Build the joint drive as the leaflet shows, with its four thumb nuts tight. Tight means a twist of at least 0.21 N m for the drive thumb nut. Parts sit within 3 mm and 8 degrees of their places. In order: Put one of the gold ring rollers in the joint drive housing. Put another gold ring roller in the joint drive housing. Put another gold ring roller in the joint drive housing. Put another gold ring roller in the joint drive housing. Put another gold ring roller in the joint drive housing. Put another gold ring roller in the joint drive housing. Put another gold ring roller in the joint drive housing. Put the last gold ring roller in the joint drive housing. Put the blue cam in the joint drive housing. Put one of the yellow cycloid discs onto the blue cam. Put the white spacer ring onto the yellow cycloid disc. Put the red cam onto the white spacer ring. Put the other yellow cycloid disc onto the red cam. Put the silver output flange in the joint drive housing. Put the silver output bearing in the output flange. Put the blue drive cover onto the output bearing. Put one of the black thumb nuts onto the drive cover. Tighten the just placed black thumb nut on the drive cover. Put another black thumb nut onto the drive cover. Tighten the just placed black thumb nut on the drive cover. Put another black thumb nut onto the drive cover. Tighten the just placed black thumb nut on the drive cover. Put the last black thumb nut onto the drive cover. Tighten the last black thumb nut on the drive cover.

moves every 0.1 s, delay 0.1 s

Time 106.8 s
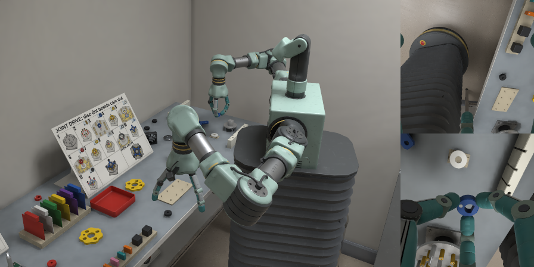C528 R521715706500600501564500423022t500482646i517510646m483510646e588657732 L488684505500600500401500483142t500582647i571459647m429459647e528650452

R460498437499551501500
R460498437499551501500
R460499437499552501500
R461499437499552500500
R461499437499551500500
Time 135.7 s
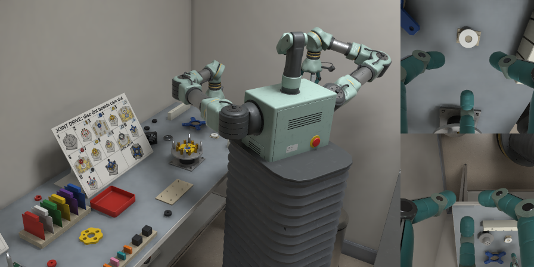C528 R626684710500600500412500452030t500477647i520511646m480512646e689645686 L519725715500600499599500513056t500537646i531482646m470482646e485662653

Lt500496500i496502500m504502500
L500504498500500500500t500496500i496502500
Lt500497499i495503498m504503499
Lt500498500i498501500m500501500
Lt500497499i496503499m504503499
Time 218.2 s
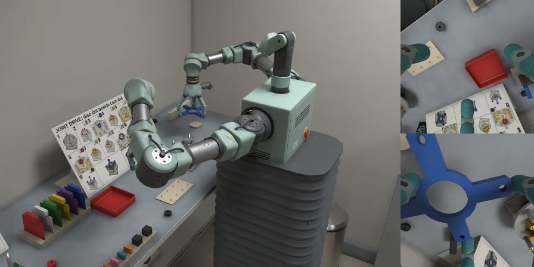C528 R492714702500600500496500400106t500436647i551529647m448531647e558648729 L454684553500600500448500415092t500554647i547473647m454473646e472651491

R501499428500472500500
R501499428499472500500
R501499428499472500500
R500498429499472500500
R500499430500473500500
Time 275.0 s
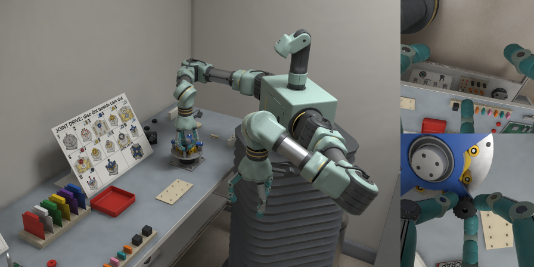C528 R486722642500600500531500405021t500480647i513509645m487514646e493663712 L537684497500600500524500403092t500554647i547473647m454473646e594653466

Rt500498500i501501500m498500500
Rt500497500i502501500m497500500
Rt500496500i503502500m496500500
Rt500496500i505502500m494499500
Rt500498500i506502501m494499501
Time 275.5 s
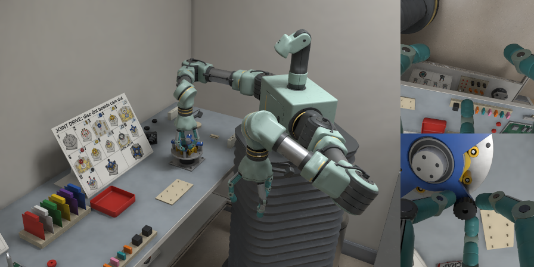C528 R486722642501600500531500405028t500476647i516511646m484516646e493663712 L538684497500600500524500403092t500554647i547473647m454473646e594653466

Rm495498501
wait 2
Rm500499500
Ri501500500
R501495500
R501490501
R501485501499500501500
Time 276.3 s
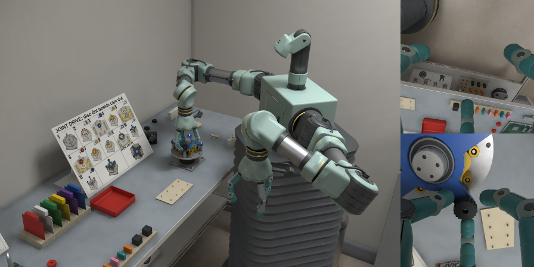C528 R486722642501600500531500405035t500474647i522512646m478513647e493663712 L537684497500600500524500403092t500554647i547473647m454473646e594653466

R500483502
R495483511500499501500
R488482523500497500500
R479485540500496500500
R472491553500494500500i501501500m499500500
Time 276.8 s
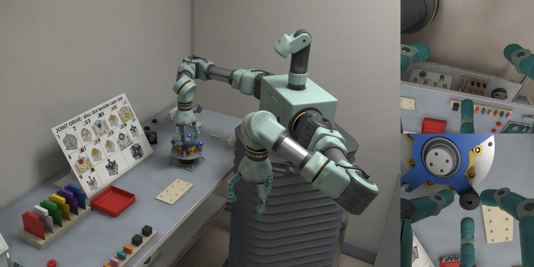C528 R485716645500600500532500405035t500474647i522512646m478513647e494660714 L537684497500600500524500403092t500554647i547473647m454473646e594653466

R468496561500493500500
R466499564500492500500
R465499565500493500500
R465499565501493501500t500499500
R465499565501493501500
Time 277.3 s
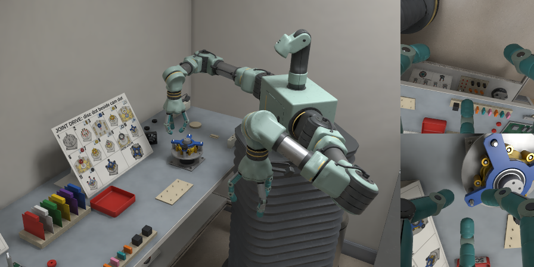C528 R472714667500600499540499408036t500474647i523513646m477513647e507658729 L538684497500600500524500403092t500554647i547473647m454473646e594653466

R465499565501493501500
R465499565500493501500
R465499565500492500500
R465499565501492500500
R465498564501492501500e499496499
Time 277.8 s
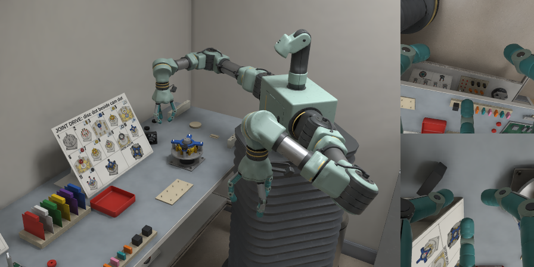C528 R458714693500600499549499413037t500473647i523513646m477513647e515658736 L537684497500600500524500403092t500554647i547473647m454473646e594653466

R465498564501493501500e496495496
R466499564501493501500t500499500i501500500m499501500e491493492
R467505562501492501500e485498488
R468514559501491501500
R473528549501491501500
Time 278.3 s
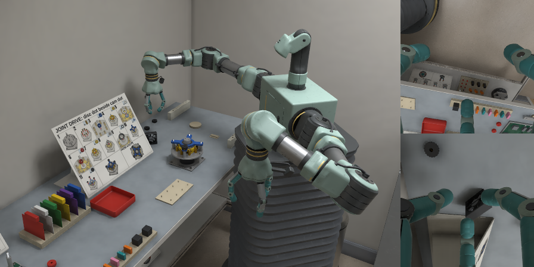C528 R445715719500600499557499418038t500473647i523513647m477514647e513656734 L537684497500600500524500403092t500554647i547473647m454473646e594653466

R481541535501491500500
R489542521501493500500
R495535510
R498521503500497501500
R500510500
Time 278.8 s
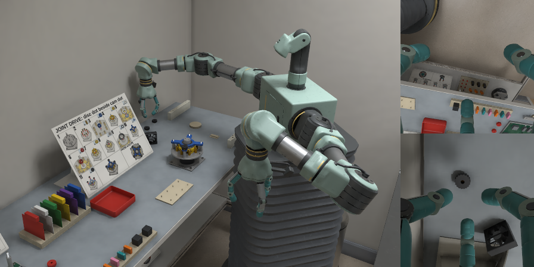C528 R437728733501600500566499425039t500472647i524513647m476514647e506662729 L537684497500600500524500403092t500554647i547473647m454473646e594653466

hold
hold
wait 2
R502499500
R502500500
R501503500
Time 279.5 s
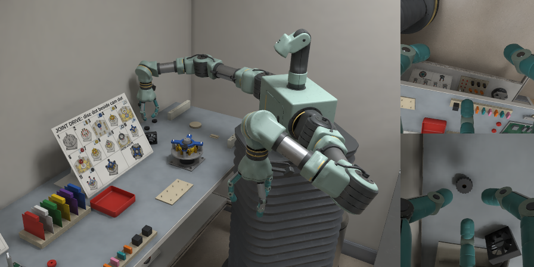C528 R436731734500600499567499426039t500472647i524513647m476514647e506663729 L537684497500600500524500403092t500554647i547473647m454473646e594653466

R500509500501500500500
R499519499
R498527499
R498533499
R499533500
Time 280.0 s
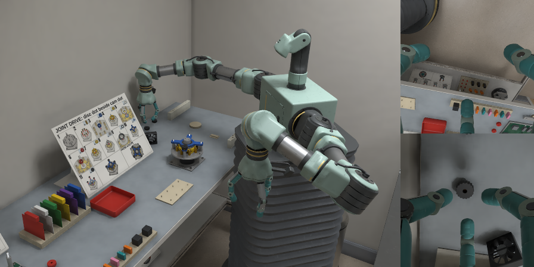C528 R436736734500600500567500426039t500472647i524513647m476514647e505666727 L537684497500600500524500403092t500554647i547473647m454473646e594653466

R500527500
R501518500
R501509499500500501500
hold
hold
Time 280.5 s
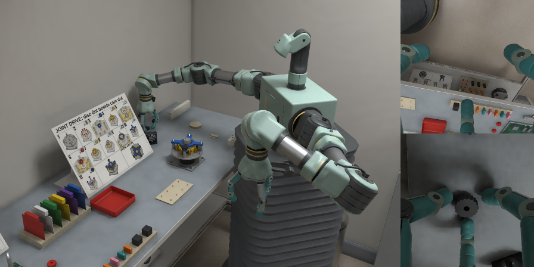C528 R435747734500600500567500426039t500472647i524513647m476514647e503671725 L537684497500600500524500403092t500554647i547473647m454473646e594653466

hold
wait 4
R502498499
hold
hold
hold
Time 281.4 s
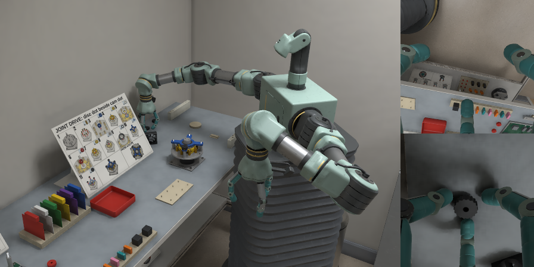C528 R435747733500600500567500426039t500472647i524513647m476514647e504671725 L537684497500600500524500403092t500554647i547473647m454473646e594653466

Rt500506500i496498500m505497500
R501498500
Rt500506500i496498500
Rt500506500i496498500m505497500
Rt500506500i496498500m505497500
Rt500506500i496498500m505497500
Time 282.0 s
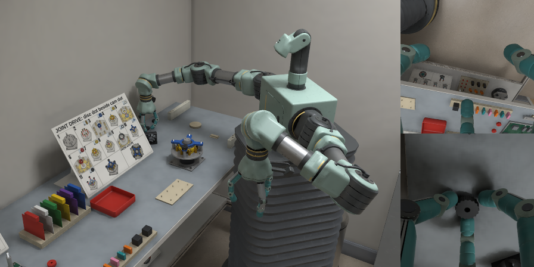C528 R435747733500600500567500426027t500479647i520511647m481511647e504671725 L537684497500600500524500403092t500554647i547473647m454473646e594653466

Rt500503499i498499499m503498499
Rt500505497i494496497m507496496
Rt500506496i492495496m508495495
hold
Ri493496497
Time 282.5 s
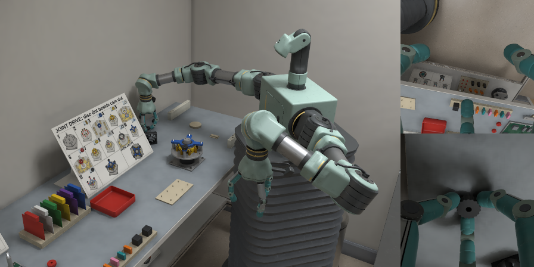C528 R435747733500600500567500426023t500482647i518510647m483510647e504671725 L537684497500600500524500403092t500554647i547473647m454473646e594653466

hold
hold
R501494499
R501487500
R501473499
R502459499
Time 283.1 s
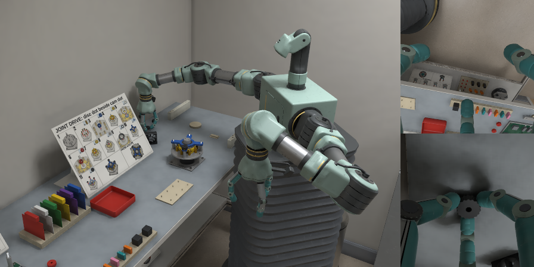C528 R435746733500600500567500426023t500482646i518510647m483510647e504671726 L537684497500600500524500403092t500554647i547473647m454473646e594653466

R504444497
R507435495
R511436490
R516442485500498499500
R517457483500485499500
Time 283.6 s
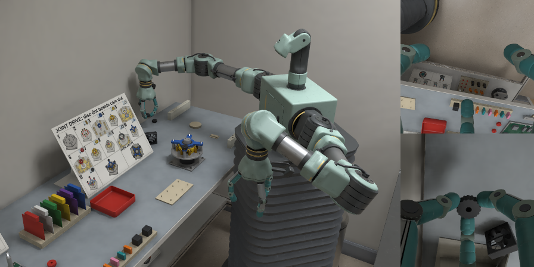C528 R436726732499600500567501426023t500482646i518510647m483510646e507661730 L537684497500600500524500403092t500554647i547473647m454473646e594653466

R516470484500468499500
R514482485500454499500
R514489485500446500500
R517493482500444500500
R521495478500444500500
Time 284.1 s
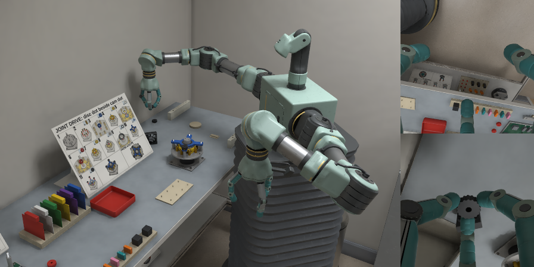C528 R442714726500600500591500459023t500482646i518510647m483510646e512655734 L537684497500600500524500403092t500554647i547473647m454473646e594653466

R524497475500444499500
R526497473500443499500
R527498472500443499500
R527498472499443500500
R527499472499443500500e510496506
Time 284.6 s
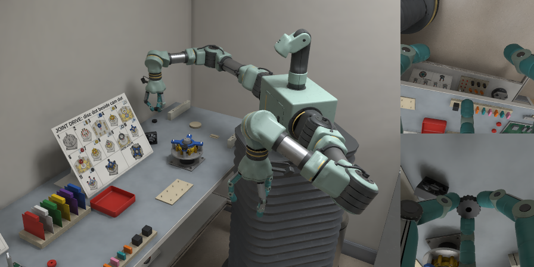C528 R452713715500600501591500542023t500482646i518510647m483510646e519655738 L537684497500600500524500403092t500554647i547473647m454473646e594653466

R527499472499443500500
R527499472500442500500
R527498471500443500500
R527498472500443500500
R527499472500443499500
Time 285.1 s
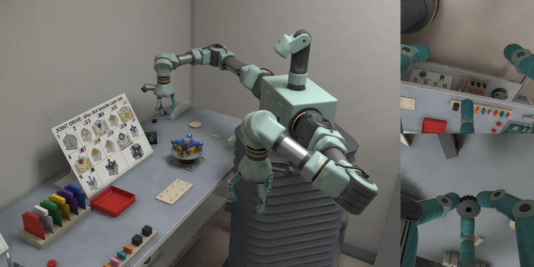C528 R461713705500600500541500591023t500482646i518510647m483510646e522654740 L537684497500600500524500403092t500554647i547473647m454473646e594653466

R527499472500443499500
R527499472500443499500
R526498472500443500500
R527499472500443500500t500505498i492496496m507496497
R527499472500443500500
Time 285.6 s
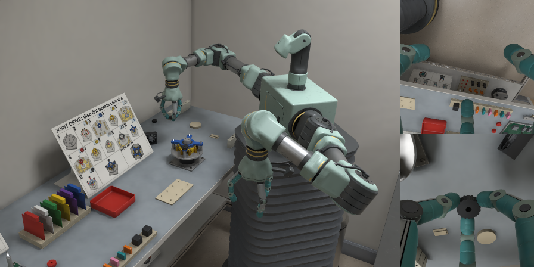C528 R472713692500600500457500590023t500482646i518510647m483510646e523654741 L537684497500600500524500403092t500554647i547473647m454473646e594653466

R527499472500443499500e494494496
R526499472500443499500e493490495
R525499473499443499500
R523499476499443500500
R519499481499444500500
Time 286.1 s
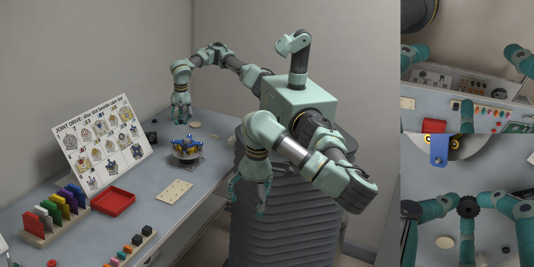C528 R481713682500600501408500540023t500482647i518510646m483510647e521652739 L537684497500600500524500403092t500554647i547473647m454473646e594653466

R518501483500451500500
R518504482500462500500
R516509483500475500500
R513512487t500504499i495496498m505497498
R507511493
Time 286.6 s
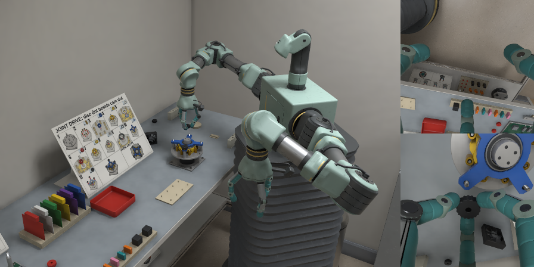C528 R488714674500600500402500478023t500482647i518510646m483510647e518650737 L537684497500600500524500403092t500554647i547473647m454473646e594653466

hold
R502502500i495497498
hold
hold
hold
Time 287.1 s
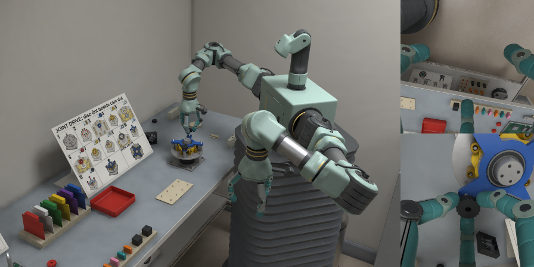C528 R490717672500600500404500474023t500481647i518510646m483510647e517651737 L537684497500600500524500403092t500554647i547473647m454473646e594653466

R501499500
hold
R501499501
R501500503
R501502504
R501503503
R501504502
R501504501
